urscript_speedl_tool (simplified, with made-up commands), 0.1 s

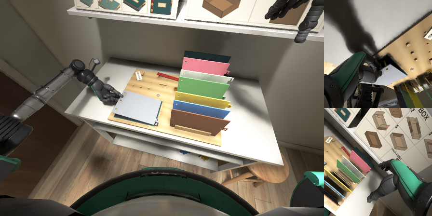R 277 113 303, 0 100 0, 2 0 100, 96, tips 15 -12 123, 21 106 124, 4 106 125, -13 107 122, -28 104 102. L -213 472 385, 93 22 -29, 23 -97 -1, 0, tips 15 -41 123, 24 -52 125, 6 -53 125, -10 -43 56, -22 -42 51. Base. Head 1 52. Camera 526, 0 83 55, 100 0 0

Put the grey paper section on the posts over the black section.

right: speedl(in_tool([0.000, 0.000, 0.000, 0.00, 0.00, 0.00]), a=5)
right: rq_move(0)
right: set_thumb([0.000, 0.000, 0.000])
right: set_index([0.000, 0.000, 0.000])
right: set_middle([0.000, 0.000, 0.000])
right: set_ring([0.000, 0.000, 0.000])
right: set_little([0.000, 0.000, 0.000])
left: speedl(in_tool([0.003, -0.019, 0.006, 0.61, 0.03, -0.03]), a=5)
left: rq_move(255)
left: set_thumb([0.000, 0.000, 0.000])
left: set_index([0.000, 0.000, 0.000])
left: set_middle([0.000, 0.000, 0.000])
left: set_ring([0.000, 0.000, 0.000])
left: set_little([0.000, 0.000, 0.000])
set_base([0.000, 0.000, 0.00])
set_head([0.00, 0.00])
